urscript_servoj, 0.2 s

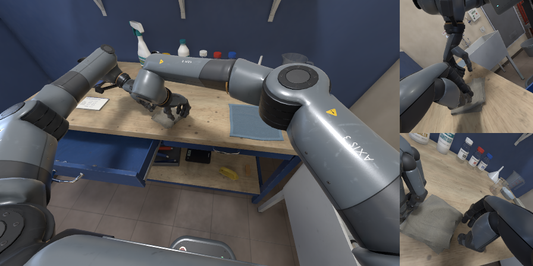R joints 102 6 -85 55 -113 87 -78, 569 175 209, 3 4 -100, 87 -49 0, 24, tips 17 28 123, 25 68 124, 6 69 124, -15 69 121. L joints 61 58 -45 51 134 -99 -91, 600 300 207, -7 -36 -93, 17 91 -37, 0, tips 15 -43 123, 24 -51 125, 6 -51 124, -13 -47 121. Torso joints 622. Camera 126 11 627, 65 9 -76, 14 -99 0
servoj([1.7781, 0.0969, -1.4798, 0.9683, -1.9699, 1.5138, -1.3555]) # right
rq_move(191) # right
set_thumb([0.017, 0.028, 0.123]) # right
set_index([0.025, 0.068, 0.124]) # right
set_middle([0.006, 0.069, 0.124]) # right
set_ring([-0.015, 0.069, 0.121]) # right
servoj([1.0645, 1.0041, -0.7935, 0.8841, 2.3325, -1.7342, -1.5961]) # left
rq_move(255) # left
set_thumb([0.015, -0.043, 0.123]) # left
set_index([0.024, -0.051, 0.125]) # left
set_middle([0.006, -0.051, 0.124]) # left
set_ring([-0.013, -0.047, 0.121]) # left
set_torso([0.622])

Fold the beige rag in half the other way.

servoj([1.7818, 0.1160, -1.4786, 0.9881, -1.9643, 1.5202, -1.3577]) # right
rq_move(177) # right
set_thumb([0.017, 0.024, 0.123]) # right
set_index([0.025, 0.070, 0.125]) # right
set_middle([0.006, 0.070, 0.124]) # right
set_ring([-0.014, 0.071, 0.121]) # right
servoj([1.0632, 1.0211, -0.7952, 0.9125, 2.3283, -1.7255, -1.5852]) # left
set_thumb([0.017, -0.046, 0.122]) # left
set_index([0.024, -0.048, 0.124]) # left
set_middle([0.006, -0.049, 0.124]) # left
set_ring([-0.013, -0.051, 0.121]) # left
